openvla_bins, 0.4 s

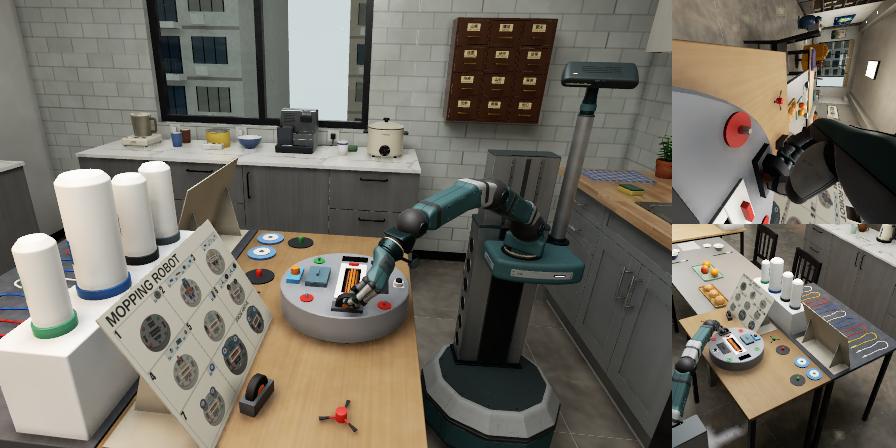R 34 177 988, -73 61 32, -10 36 -93, 12, tips 13 32 124, 24 58 125, 7 58 125. Base. Camera 1495, 2 -93 -37

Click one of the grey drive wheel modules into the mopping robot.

128 139 133 128 127 128 1 129 128 127 128 128 128 128 128 128 128 128 128
